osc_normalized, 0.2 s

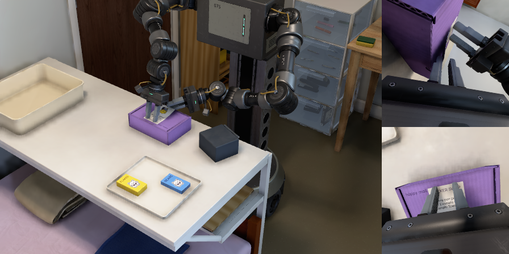R 651 -30 900, 26 -1 -97, -5 -100 0, 30. L 551 -14 906, 75 -62 -20, 25 -1 97, 14. Base. Camera 2022 1154 2124, -66 -48 -58, -59 81 0

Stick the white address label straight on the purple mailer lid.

[0.000, 0.000, 0.000, 0.000, 0.000, 0.000, 0.47, -0.049, 0.001, -0.001, 0.000, 0.000, 0.000, 0.74, 0.000, 0.000, 0.000]
